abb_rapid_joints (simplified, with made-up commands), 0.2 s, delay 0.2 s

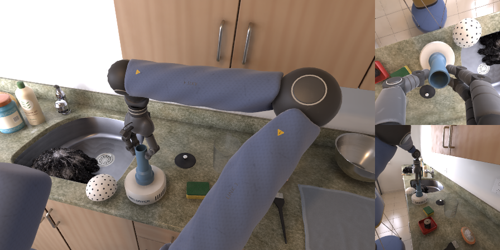R joints 140 29 -104 122 -74 43 114, 546 -49 1131, 0 2 -100, 33 94 2, 33, tips 0 -28 176, 15 28 178, -15 27 178. Torso joints 527. Camera -21 -344 1748, 77 17 -62, 24 -97 2
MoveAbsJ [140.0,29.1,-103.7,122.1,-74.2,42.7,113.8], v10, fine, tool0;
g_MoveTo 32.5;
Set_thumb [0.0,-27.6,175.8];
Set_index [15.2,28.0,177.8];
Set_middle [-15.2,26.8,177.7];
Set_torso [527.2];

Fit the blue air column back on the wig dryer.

MoveAbsJ [138.6,29.4,-101.5,122.7,-75.9,41.6,143.4], v50, fine, tool0;
g_MoveTo 17.4;
Set_thumb [0.0,-11.1,170.6];
Set_index [15.2,12.2,172.7];
Set_middle [-15.2,14.9,174.5];
